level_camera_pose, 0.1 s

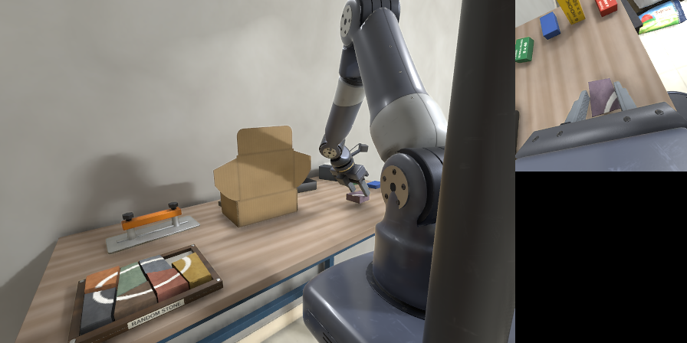R 350 263 805, 54 79 30, 48 0 -88, 48. Base. Camera 322, -1 21 98, 100 5 0
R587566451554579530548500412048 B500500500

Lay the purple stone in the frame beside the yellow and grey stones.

R583559447553579530549500413039
